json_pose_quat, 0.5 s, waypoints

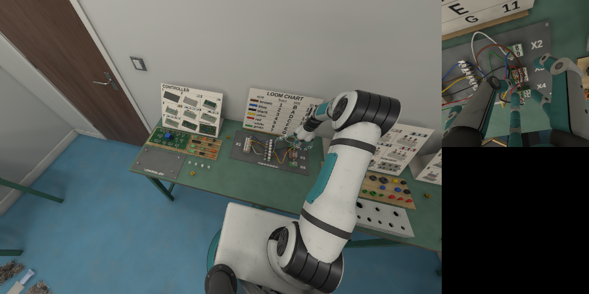R 657 -104 966, 0 0 -100, -93 -38 0, 31, tips 0 -14 147, 59 -19 147, 23 31 147, -11 14 146, -110 -35 131. Base. Camera 12 204 1760, 53 14 -83, 25 -97 0
{"arm": {"position": [0.657, -0.104, 0.966], "rotation": [0.001, 0.829, -0.559, 0.003], "gripper": 0.031, "thumb": [0.000, -0.014, 0.147], "index": [0.059, -0.019, 0.147], "middle": [0.023, 0.031, 0.147], "ring": [-0.011, 0.014, 0.146], "little": [-0.110, -0.035, 0.131]}, "base": [0.000, 0.000, 0.000]}

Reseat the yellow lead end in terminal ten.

{"arm": {"position": [0.657, -0.104, 0.988], "rotation": [0.001, 0.829, -0.559, 0.001], "index": [0.058, -0.019, 0.147], "middle": [0.023, 0.032, 0.147], "ring": [-0.011, 0.015, 0.146], "little": [-0.111, -0.036, 0.129]}, "base": [0.000, 0.000, -0.001]}
